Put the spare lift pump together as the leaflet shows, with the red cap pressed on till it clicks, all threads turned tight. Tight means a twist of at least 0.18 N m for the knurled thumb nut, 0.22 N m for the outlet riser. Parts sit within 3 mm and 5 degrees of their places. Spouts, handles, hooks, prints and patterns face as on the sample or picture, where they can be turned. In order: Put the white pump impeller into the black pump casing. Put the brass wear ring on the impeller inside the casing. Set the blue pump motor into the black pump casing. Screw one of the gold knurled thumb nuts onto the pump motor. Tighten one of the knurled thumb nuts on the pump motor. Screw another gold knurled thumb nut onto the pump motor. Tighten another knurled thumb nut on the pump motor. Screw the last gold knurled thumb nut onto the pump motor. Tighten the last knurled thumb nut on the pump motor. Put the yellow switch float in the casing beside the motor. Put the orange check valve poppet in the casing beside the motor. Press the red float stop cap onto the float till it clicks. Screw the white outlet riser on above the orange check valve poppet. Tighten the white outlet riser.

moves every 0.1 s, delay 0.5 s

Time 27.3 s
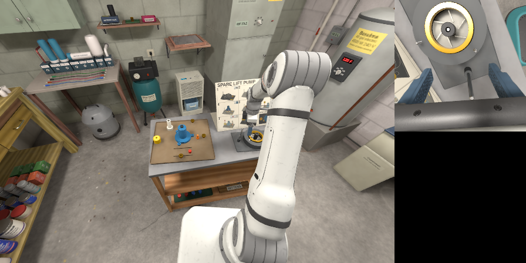C547 R576651391515599497484499401075e553535322

R467497500501483493500
R467496500502483493500
R467497500502483493500
R466498501503483494500
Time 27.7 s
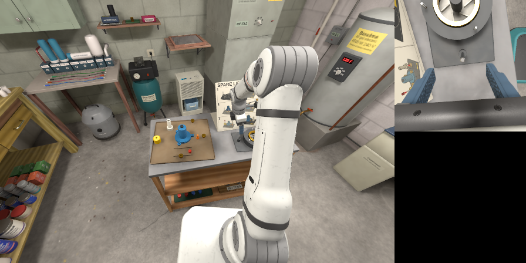C547 R564649391525597501506499400075e546533319

R466498501503483494500
R466498501503484494500
R466498501504484494500
R466498502505483494500
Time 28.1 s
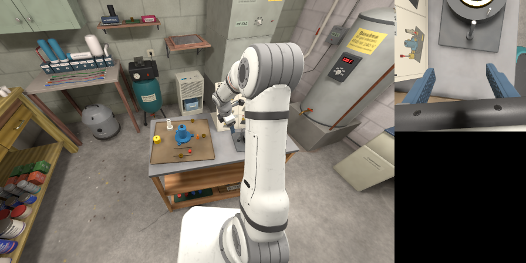C547 R548648391536593512534499406075e535531316

R466498501505483494500
R465499502505483495500
R465499502505483495500
R464499502506483495500
